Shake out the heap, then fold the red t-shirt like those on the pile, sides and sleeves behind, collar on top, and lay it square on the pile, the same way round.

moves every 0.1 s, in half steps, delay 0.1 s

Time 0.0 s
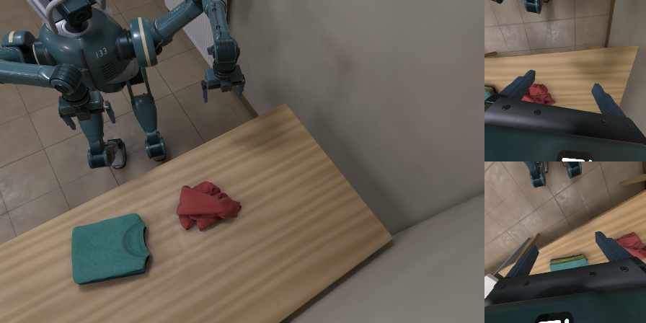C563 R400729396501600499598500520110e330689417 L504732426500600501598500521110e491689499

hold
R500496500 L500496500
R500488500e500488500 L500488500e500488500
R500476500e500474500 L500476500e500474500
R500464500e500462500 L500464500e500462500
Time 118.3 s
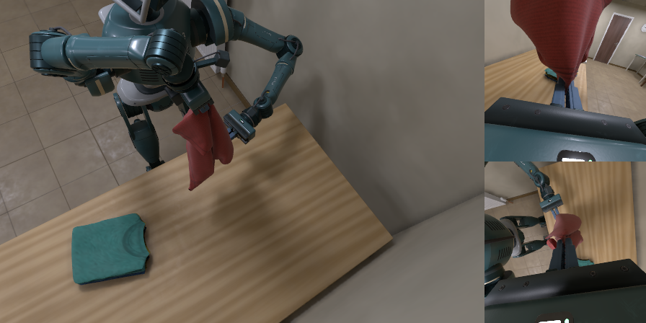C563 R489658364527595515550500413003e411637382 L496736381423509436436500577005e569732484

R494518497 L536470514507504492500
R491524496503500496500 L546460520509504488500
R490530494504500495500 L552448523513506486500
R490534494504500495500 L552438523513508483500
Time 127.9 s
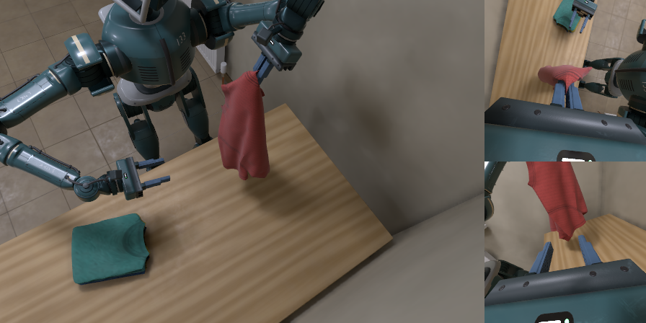C563 R460724354592517534534499406050e346696370 L519657381464591479450500587005e553656448

hold
hold
hold
hold
hold
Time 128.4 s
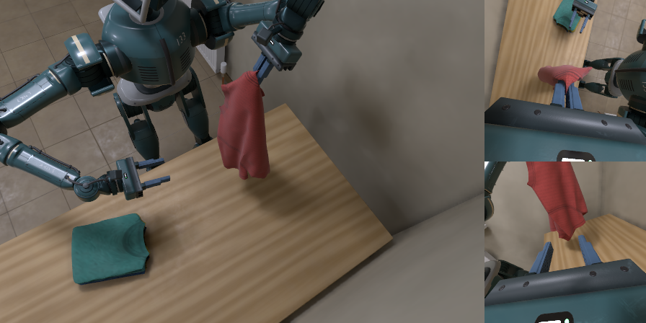C563 R460724354592517534534499406050e346696370 L519657381464591479450500587005e553656448

hold
hold
hold
hold
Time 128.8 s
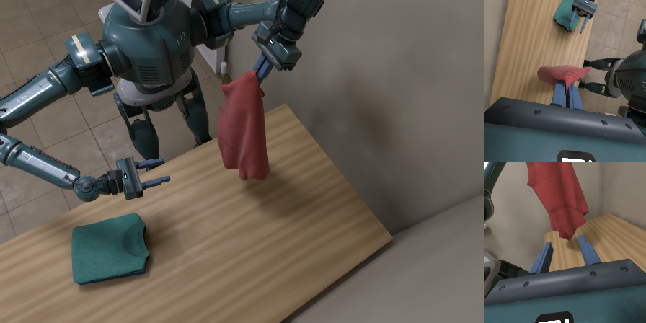C563 R460724354592517534534499406050e346696370 L519657381464591479450500587005e553656448

hold
hold
hold
hold
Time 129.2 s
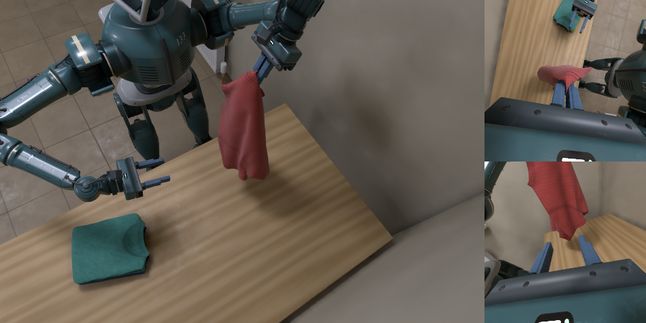C563 R460724354592517534534499406050e346696370 L519657381464591479450500587005e553656448

hold
hold
hold
hold
R503500501500500500490 L501500502500496500500
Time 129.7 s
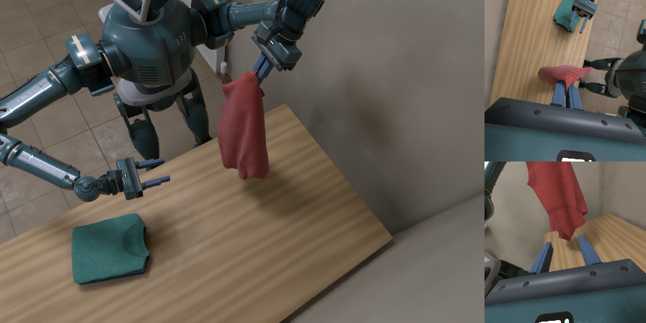C563 R460724354592517534534499406050e346696370 L519657381464591479450500587005e553656448

R506500503502502499500 L499500503500492500500
R508500507501504497500 L499500503500486500500
R509502508501504497500 L497500502500480500500
R512504509502504499500 L497500504500476500500
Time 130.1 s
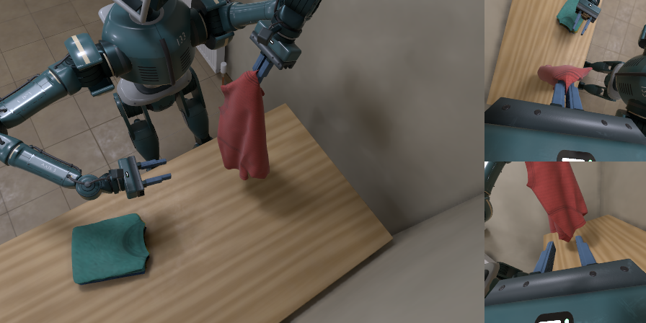C563 R462724355593516532533499405040e346696370 L519657381465591476443500582005e554656450

R515504510502506499500 L497500504500474500500
R517502509499506498500 L497498504501474502500
R515502510501506497500 L496498505501474502500
R515504510501506497500 L497500504500472500500
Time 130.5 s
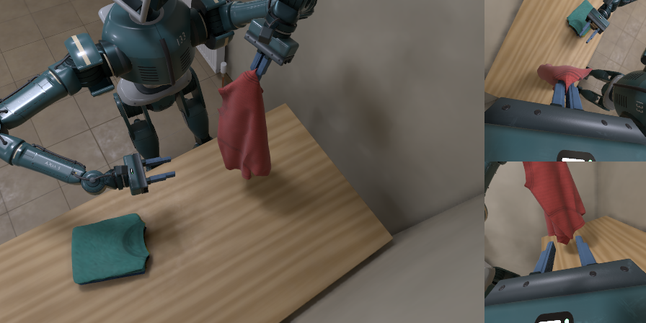C563 R465725357595515529529499404040e347696370 L518657382470591470429500570005e555655453

R515504510501506497500 L497500504500472500500
R515502510501506497500 L497500504500472500500
R515502510502506499500 L498498505500472500500
R515500510502508499500 L498498505500474500500
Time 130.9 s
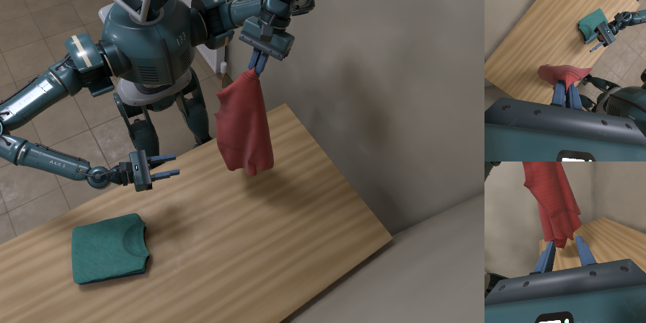C563 R468726359596513524525500403040e347698369 L518657383478591464415500553005e556654456

R514500508501508497500 L498500505502474499500
R514502508501506497500 L497500504502472499500e493484516
R514502508501506497500 L497500504500472500500
R515500510501506497500 L497498504500474500500
